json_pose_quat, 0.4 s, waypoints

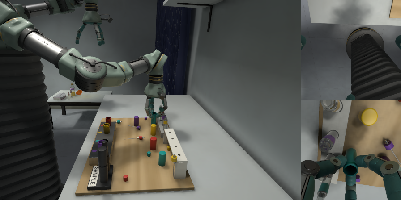R 556 -434 69, 0 0 -100, -64 77 0, 16, tips 0 -16 146, 13 8 146, -15 8 146. L 452 -25 360, 0 0 -100, 0 -100 0, 142, tips 0 82 147, 71 -41 147, -71 -41 147. Base. Camera 76 -1011 400, 58 74 -33, 79 -61 4
{"right": {"position": [0.556, -0.434, 0.069], "rotation": [0.001, 0.339, -0.941, 0.002], "gripper": 0.016, "thumb": [0.000, -0.016, 0.146], "index": [0.013, 0.008, 0.146], "middle": [-0.015, 0.008, 0.146]}, "left": {"position": [0.452, -0.025, 0.360], "rotation": [0.001, -1.000, -0.001, 0.001], "gripper": 0.142, "thumb": [0.000, 0.082, 0.147], "index": [0.071, -0.041, 0.147], "middle": [-0.071, -0.041, 0.147]}, "base": [0.000, 0.000, 0.000]}

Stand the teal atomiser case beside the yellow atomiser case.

{"right": {"position": [0.483, -0.445, 0.106], "rotation": [0.002, 0.379, -0.925, 0.005], "gripper": 0.002, "thumb": [0.000, 0.000, 0.138], "index": [-0.006, -0.004, 0.134], "middle": [0.004, -0.003, 0.134]}, "left": {"position": [0.452, -0.025, 0.361]}}
